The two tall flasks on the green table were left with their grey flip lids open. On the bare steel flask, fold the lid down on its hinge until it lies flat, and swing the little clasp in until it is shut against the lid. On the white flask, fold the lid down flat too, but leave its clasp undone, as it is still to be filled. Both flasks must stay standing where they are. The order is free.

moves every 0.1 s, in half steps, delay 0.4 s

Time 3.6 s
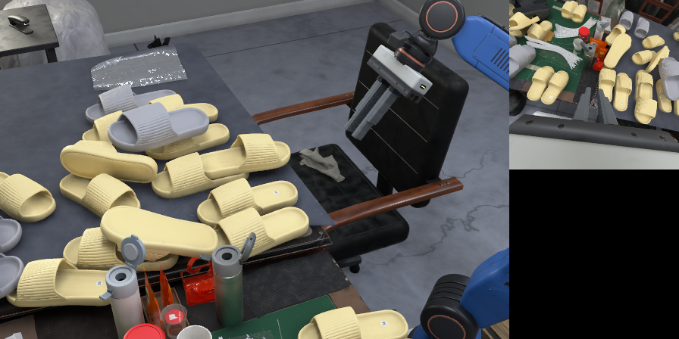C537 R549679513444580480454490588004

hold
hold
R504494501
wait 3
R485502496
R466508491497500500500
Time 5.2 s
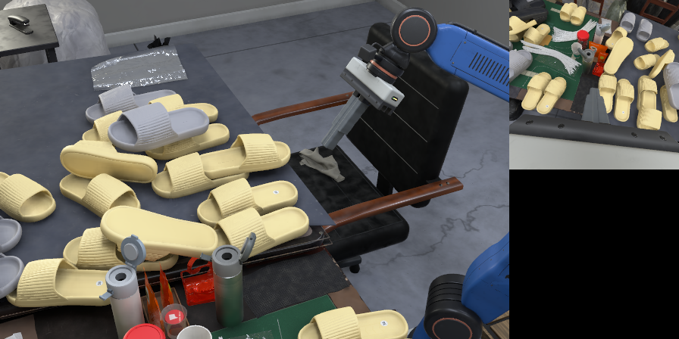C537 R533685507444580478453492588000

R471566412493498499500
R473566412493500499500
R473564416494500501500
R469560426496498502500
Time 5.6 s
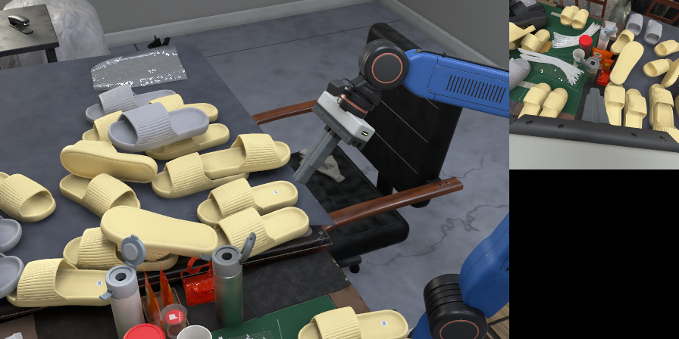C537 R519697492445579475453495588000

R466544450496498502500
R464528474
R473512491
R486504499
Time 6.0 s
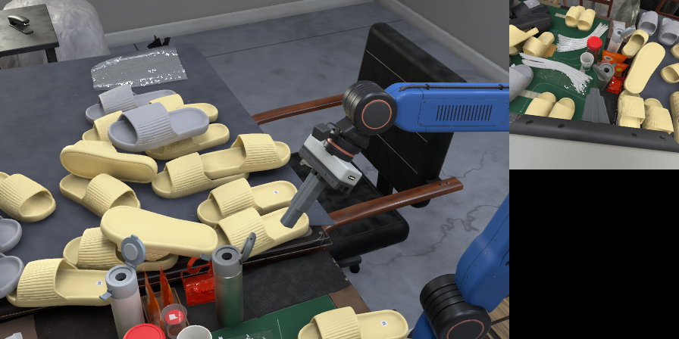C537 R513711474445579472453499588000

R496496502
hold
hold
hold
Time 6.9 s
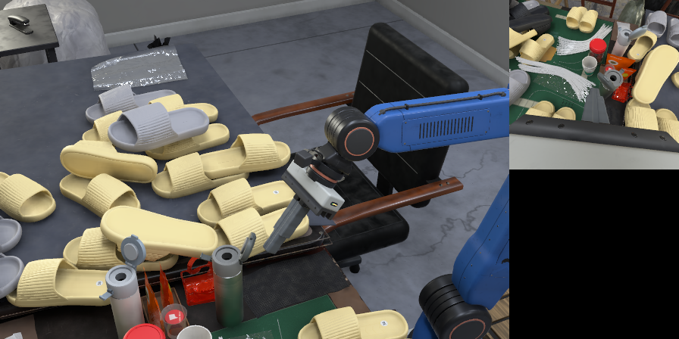C537 R505718467445578470453500588000

R448482510
R447496509
R448506507
R457516506
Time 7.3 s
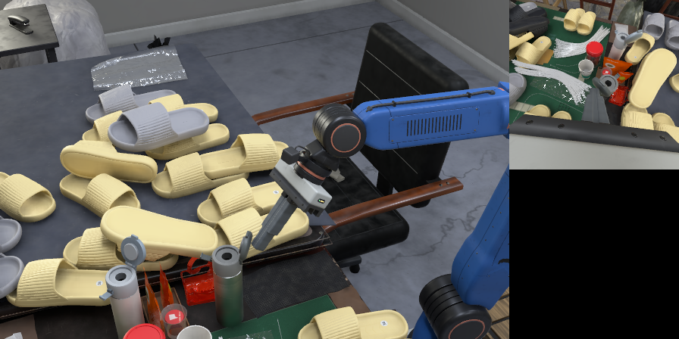C537 R498716469445578470452500588000

R468520505
R480520502
R492518501
hold
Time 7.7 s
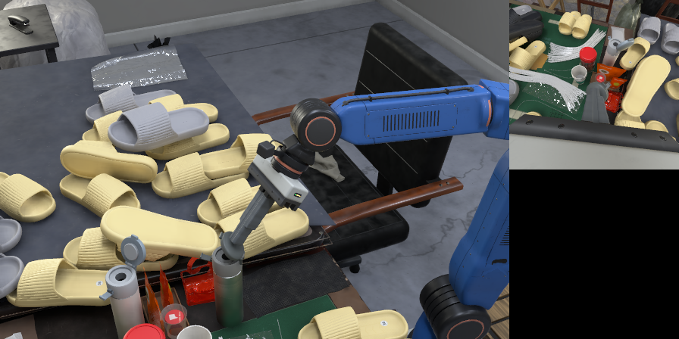C537 R487716470445578470452500588000

hold
R501502498
hold
R501500498
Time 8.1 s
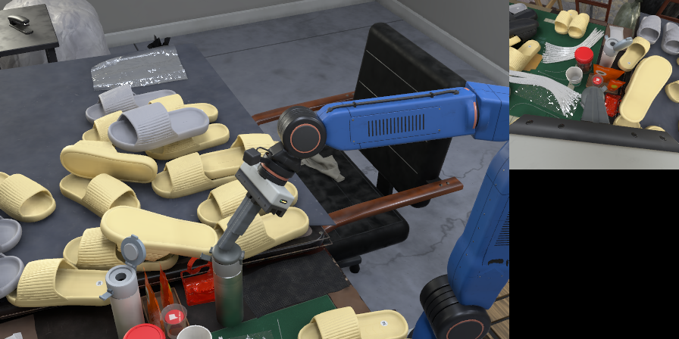C537 R481720471445578470452500588000

R501490498
R500480503
R491476521500494500500
R483484540500486500500
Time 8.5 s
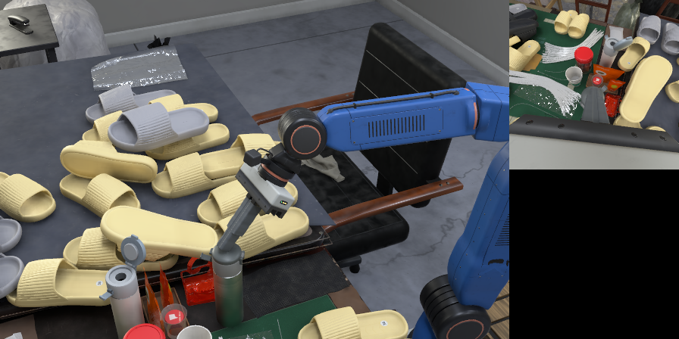C537 R481720471444578470453500588000

R476506552500480500500
R475526550500478500500
R477548535500476500500
R480558515500476500500
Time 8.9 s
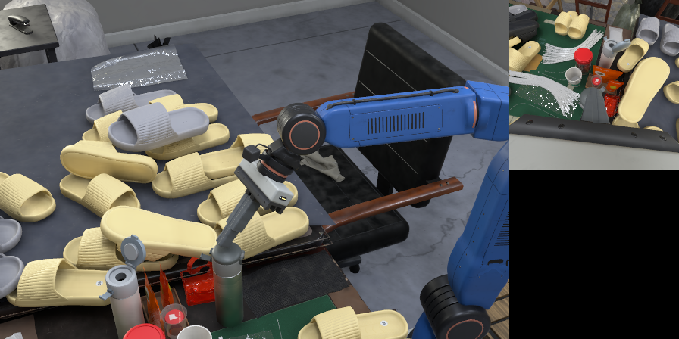C537 R481718472445578470452500588000

R483560496500480500500
R484552485500484500500
R485538477500488500500
R488524477
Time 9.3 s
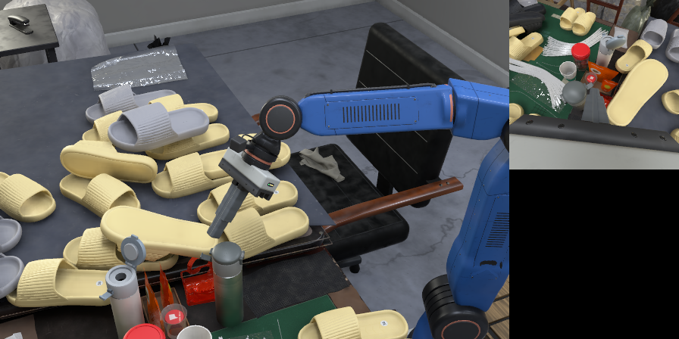C537 R475723482451578461438500579000

R493498484
R501476493
R505462497
R507460498
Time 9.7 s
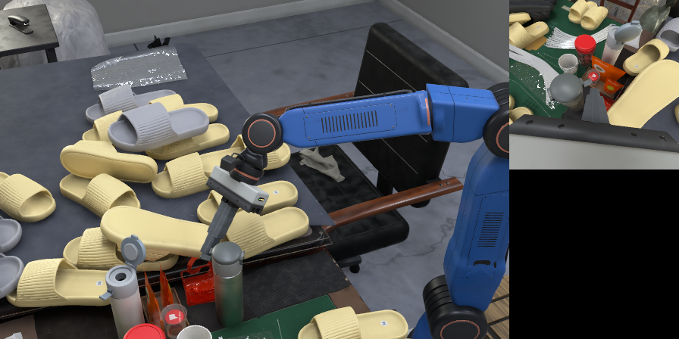C537 R471735480456578455429501571000

R508462496
R509468495
R512478492
R513484493
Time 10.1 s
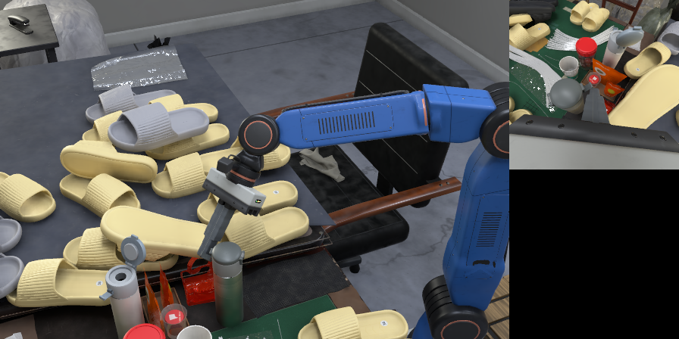C537 R470732478456578455429500570000

hold
R505494497
hold
hold
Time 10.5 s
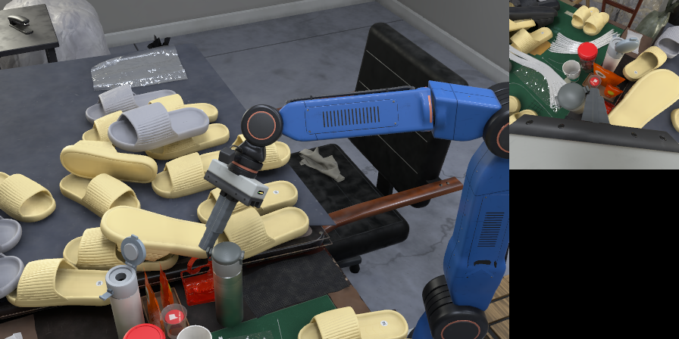C537 R471727478456578455429500570000

hold
hold
R504494498
hold
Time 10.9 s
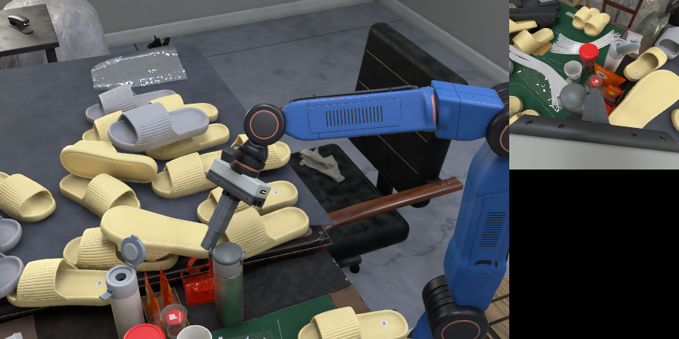C537 R473726477456578455429500570000

hold
hold
R492496504
R481494508
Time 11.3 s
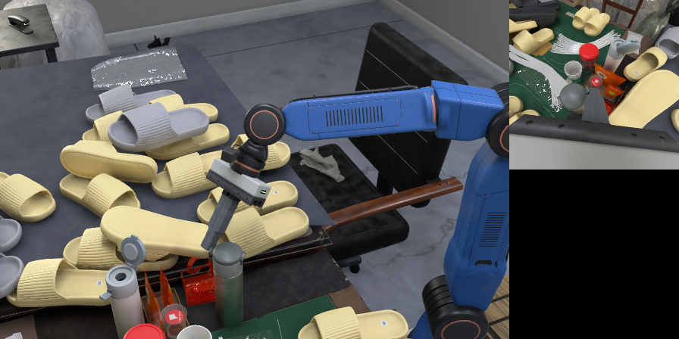C537 R473726477456578455429500570000

R464490510499506502500
R451482507499514504500
R432476504499522504500
R416470502498528506500
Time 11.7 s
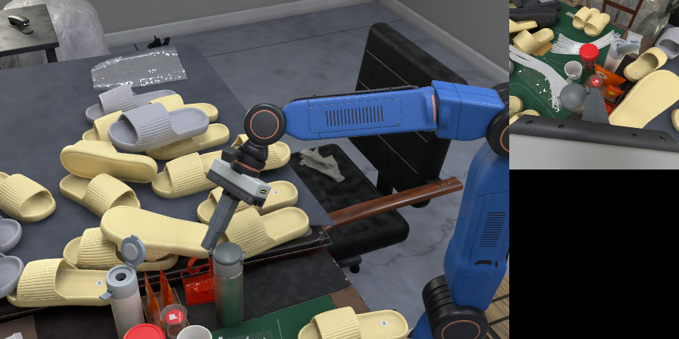C537 R472726477456578455429500570000

R408472500495530506500
R414472498495528506500
R434480490498520506500
R455488482499512504500
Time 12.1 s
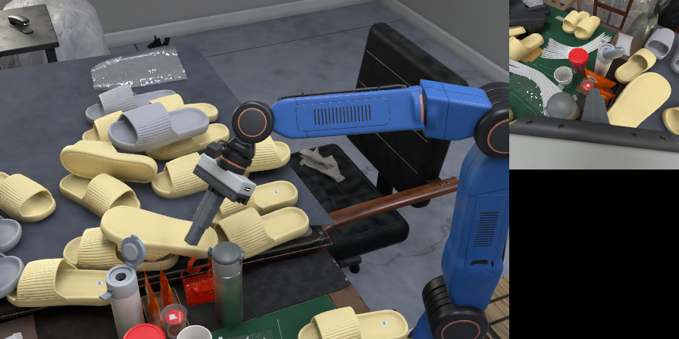C537 R464724479452577458433500574000

R475494483
R490498487
hold
hold
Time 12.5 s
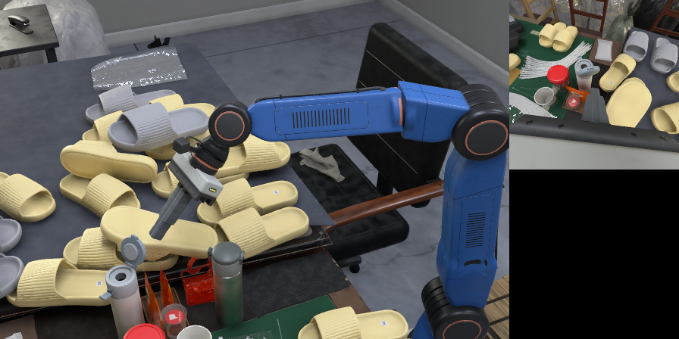C537 R445719478443575466450501586000

hold
R496492489
R488488477
R482480468
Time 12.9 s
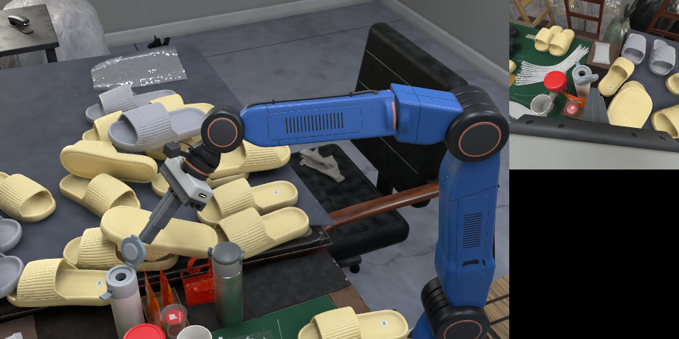C537 R441719475441574467452500588000

R480472464
R477474458
R474486456
R474498453
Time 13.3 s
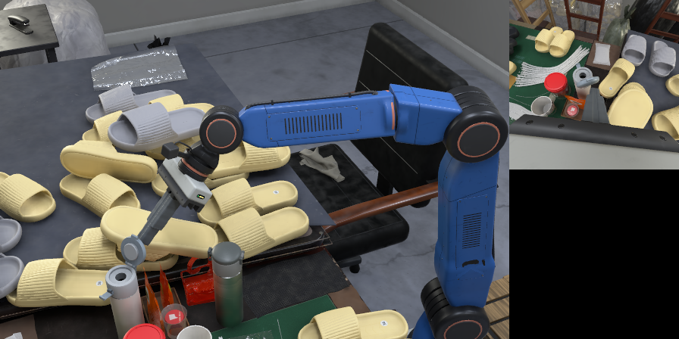C537 R440718473441574467452500588000

R475504457
R479514462
R484516472
R491518482
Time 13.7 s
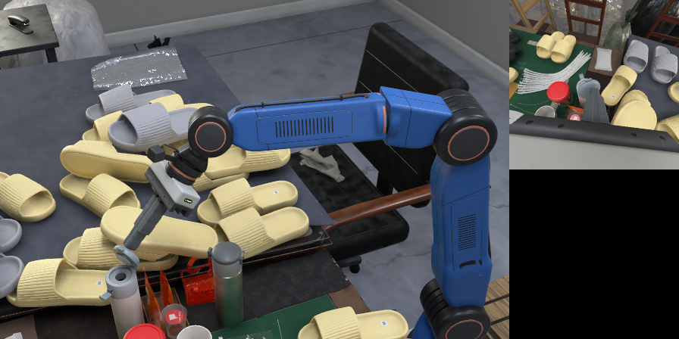C537 R435715466441574467452500588000

R498516490
R501508496
hold
R501498498500502500500
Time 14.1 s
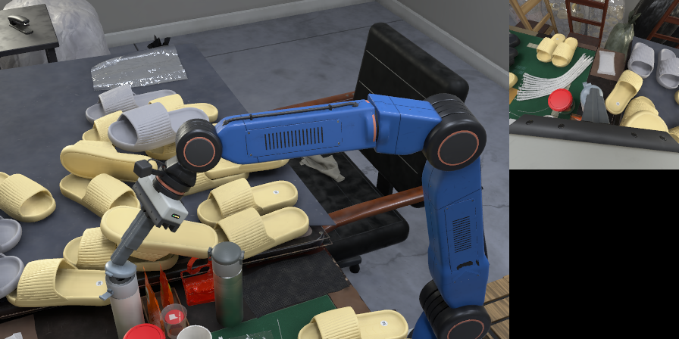C537 R430718458441574467452500588000

hold
hold
hold
R503490500
